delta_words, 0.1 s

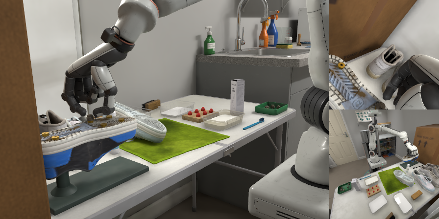R -191 209 777, -3 100 1, -92 -3 39, 9, tips 24 45 155, 25 88 157, 9 61 105, -14 57 94, -30 56 84. Base. Camera 1072, -1 24 97, 100 3 0

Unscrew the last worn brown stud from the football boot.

R right 1 up 1 tipaway 1 cw 19 close 1t500500500i500500500m500500500r500500500l501500500 B500500500
